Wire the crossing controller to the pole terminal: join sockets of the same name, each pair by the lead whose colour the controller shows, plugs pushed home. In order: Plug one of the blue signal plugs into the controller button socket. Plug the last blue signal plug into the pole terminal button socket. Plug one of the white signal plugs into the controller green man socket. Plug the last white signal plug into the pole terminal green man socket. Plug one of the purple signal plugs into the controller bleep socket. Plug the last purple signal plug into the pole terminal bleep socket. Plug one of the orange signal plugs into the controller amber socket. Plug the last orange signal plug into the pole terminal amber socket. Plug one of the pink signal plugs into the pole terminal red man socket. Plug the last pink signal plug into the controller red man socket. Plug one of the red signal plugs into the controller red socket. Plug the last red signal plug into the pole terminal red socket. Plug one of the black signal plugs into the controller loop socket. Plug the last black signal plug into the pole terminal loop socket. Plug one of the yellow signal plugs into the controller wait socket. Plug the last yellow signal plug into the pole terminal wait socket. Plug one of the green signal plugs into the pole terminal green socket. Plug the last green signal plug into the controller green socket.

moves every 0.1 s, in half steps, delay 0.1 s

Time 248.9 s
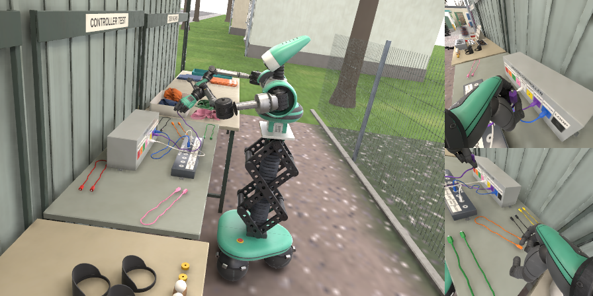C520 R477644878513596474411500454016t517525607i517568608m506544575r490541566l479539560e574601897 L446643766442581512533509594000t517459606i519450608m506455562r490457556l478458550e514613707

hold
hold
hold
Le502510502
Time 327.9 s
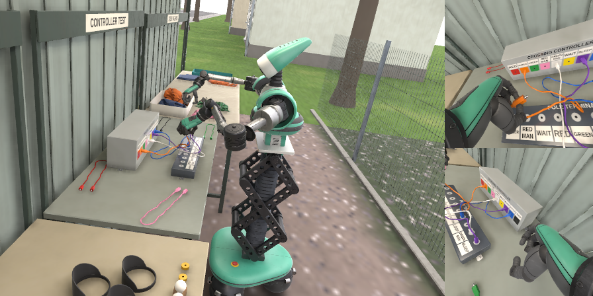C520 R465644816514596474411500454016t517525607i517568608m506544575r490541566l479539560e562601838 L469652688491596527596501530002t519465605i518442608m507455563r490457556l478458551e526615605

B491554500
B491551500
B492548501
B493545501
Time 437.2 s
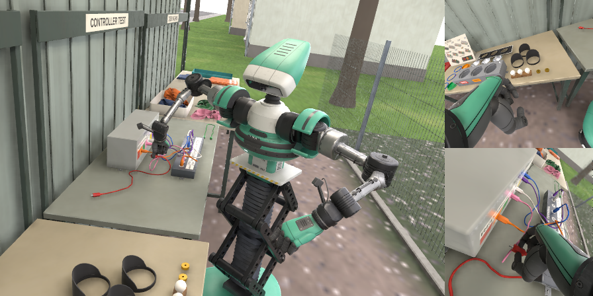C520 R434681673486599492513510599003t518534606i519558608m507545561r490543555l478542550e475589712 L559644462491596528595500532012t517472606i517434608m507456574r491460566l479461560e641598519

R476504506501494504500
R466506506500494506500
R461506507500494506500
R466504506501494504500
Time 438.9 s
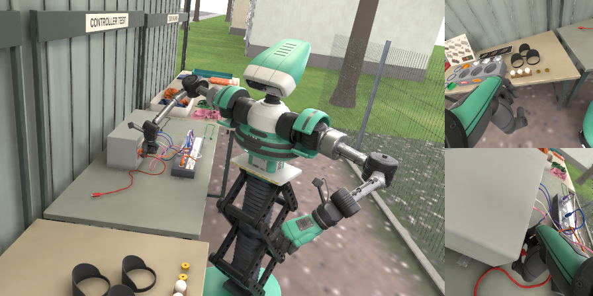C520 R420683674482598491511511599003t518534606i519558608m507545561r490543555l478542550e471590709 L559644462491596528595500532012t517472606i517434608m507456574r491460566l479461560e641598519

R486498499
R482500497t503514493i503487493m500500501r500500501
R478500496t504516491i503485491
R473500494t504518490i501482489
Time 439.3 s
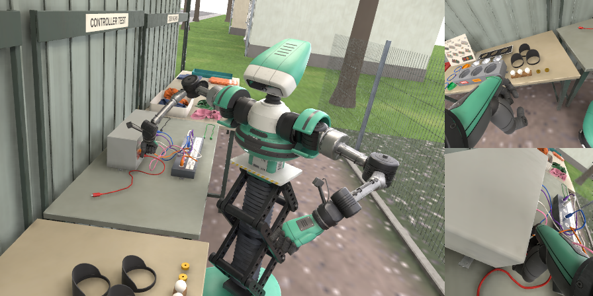C520 R418683674482598492511510599002t517535606i520559608m507545562r490543555l478542550e470591709 L559644462491596528595500532012t517472606i517434608m507456574r491460566l479461560e641598519

R471498491t505519488i500480486
R472500493t505521487i503478485
Rt507523485i505476483
R482500495
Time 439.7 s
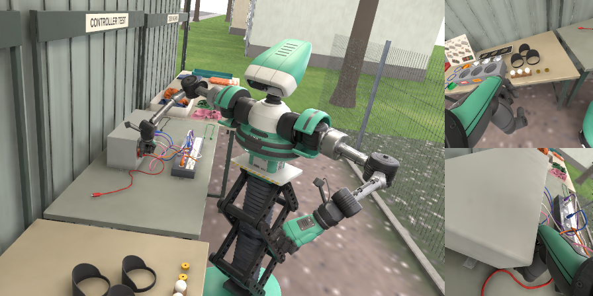C520 R416683674482598492511510599001t515536605i518559608m507545562r490543556l478542551e469592708 L560644463490596528595500532012t517472606i517434608m507456574r491460566l479461560e641598519

Rt507522486
hold
R485498495t505517490i504481488
R495500497t502506497i502492497
R506500500t500499500i500499500
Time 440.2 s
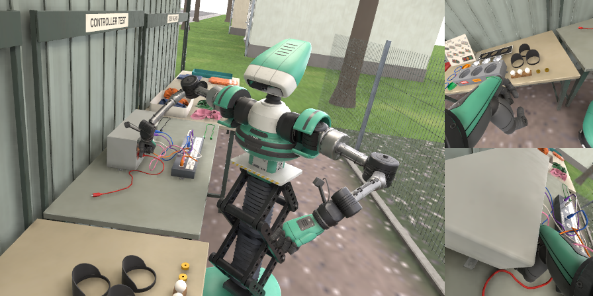C520 R416683674482598492511511599000t514537605i518559608m507545562r490543556l478542551e469592708 L559644463490596528595500532012t517472606i517434608m507456574r491460566l479461560e641598519

R506502500t500499500i499500500
Rt499498500i499501499
Rt500497501i500501499
R503500500t500494501i500505499m500500502r500499501l500499501
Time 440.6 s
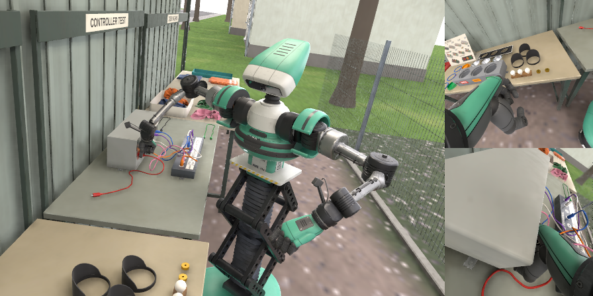C520 R416683674482598491510511599004t514534605i518562608m507545562r490543556l478542551e469591708 L559644462491596528595500532012t517472606i517434608m507456574r491460566l479461560e641598519

Rt502492502i499505499m500499506r500500503
Rt503496501m500499508r500499504l501498505
Ri500501500m500499507r500497505l501499504
Rm500500506r500498506l501499506
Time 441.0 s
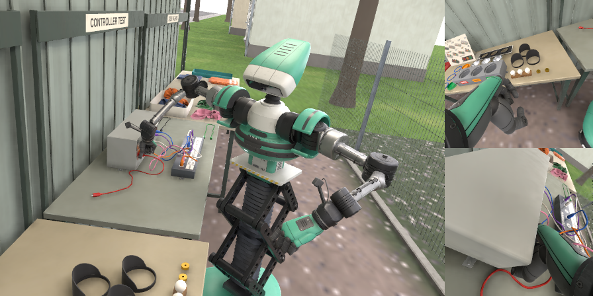C520 R417683674482598491510511599013t516528607i517566607m507543570r490541560l478540555e469591708 L559644462491596528595500532012t517472606i517434608m507456574r491460566l479461560e641598519

Ri500500501m500499503
Rm499500503r500501503l501499503
R500494500m499501503r500500502l500500502
R503480500m499501503l500500501
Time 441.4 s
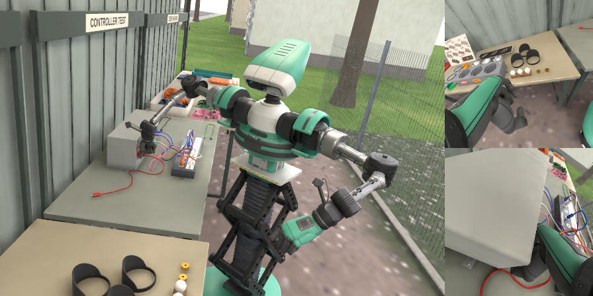C520 R417683674482598491510511599012t517528607i517567608m506543573r490541565l479539559e470591709 L559644462491596528595500532012t517472606i517434608m507456574r491460566l479461560e641598519

R510456496m500501502
R520428490m501500500
R524410473501492502500e526492517
R520404447503482503500m500500499e514498509
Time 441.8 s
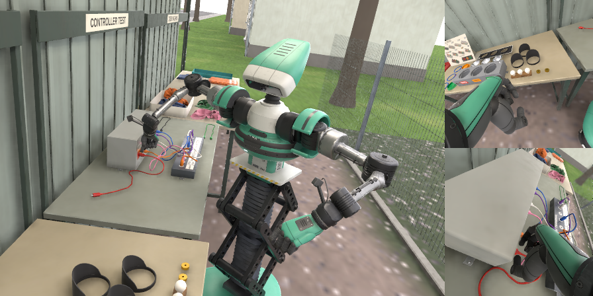C520 R420672673482598491510511599012t517528607i517567608m506544575r490540566l479539559e473589711 L559644462491596528595500532012t517472606i517434608m507456574r491460566l479461560e641598519

R509414420504474505500e485508489
R495432398504472505500e457518469
R482452385504474505500
R472468381504474505500
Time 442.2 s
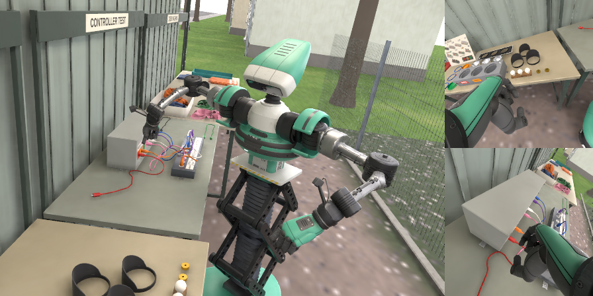C520 R420654653480597490490508599012t517528607i517566608m506544574r490540566l479539559e467591707 L559644462491596528595500532012t517472606i517434608m507456574r491460566l479461560e641598519

R465484379501476504500t501498500i500501500
R459494378501476504500
R456506381501478504500t500499500
R455518385502478506500
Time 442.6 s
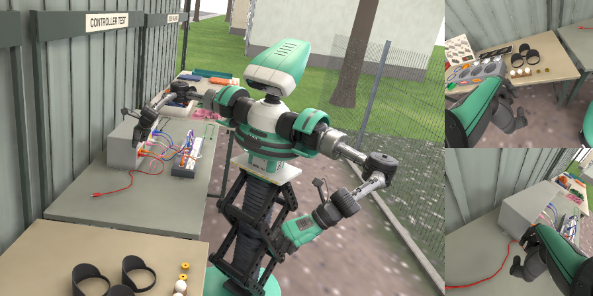C520 R413652631479597489475506597014t518526607i517567608m506544574r490540566l479539559e456596694 L559644462491596528595500532012t517472606i517434608m507456574r491460566l479461560e641598519

R450530389502478506500
R447540395502476506500
R444552403502476506500e478524415
R442566413501476507500
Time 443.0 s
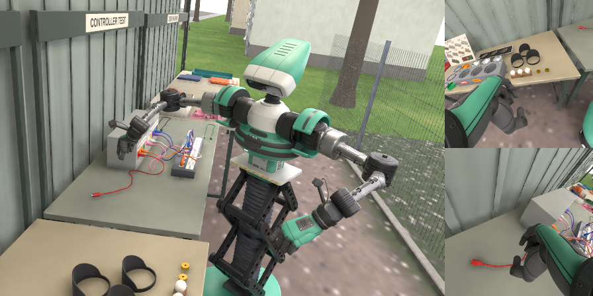C520 R401661605479597488458502591014t517527607i517567608m506544574r490540566l479539559e446605669 L559644462491596528595500532012t517472606i517434608m507456574r491460566l479461560e641598519

R441580427501476507500
R443596444501478504500
R453602464501484504500
R467602484500492503500
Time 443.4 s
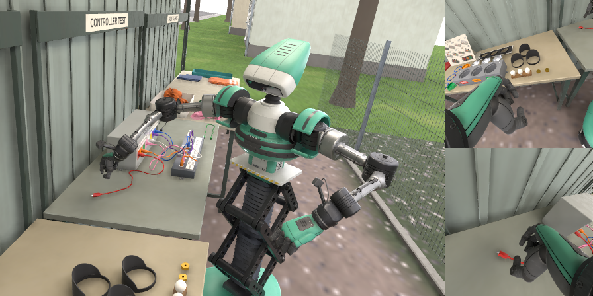C520 R390679592478597486445500584014t517527607i517567608m506544574r490540566l479539559e446612654 L559644462491596528595500532012t517472606i517434608m507456574r491460566l479461560e641598519

R480588496e508528469
R490562501
R497532503
hold
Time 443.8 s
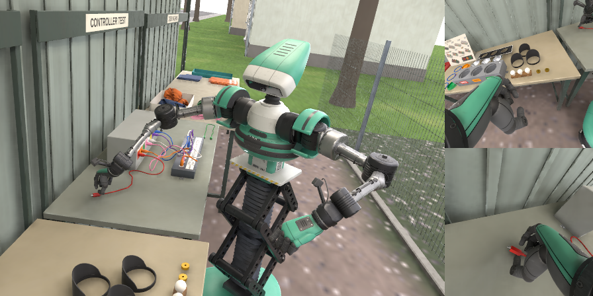C520 R387693591478596485444500583014t517527607i517567608m506544574r490540566l479539559e447617649 L559644462491596528595500532012t517472606i517434608m507456574r491460566l479461560e641599519

R500502503
hold
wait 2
R498502501
R495504504
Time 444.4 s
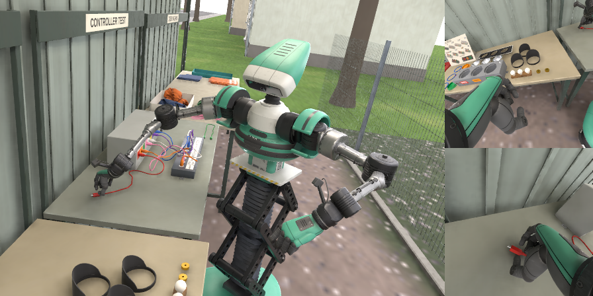C520 R387693592477596485444500583014t517527607i517567608m506544574r490540566l479539559e447617649 L559644462491596528595500532012t517472606i517434608m507456574r491460566l479461560e641599519

R494504505
R494504505
R495506507500502500500
R497508505
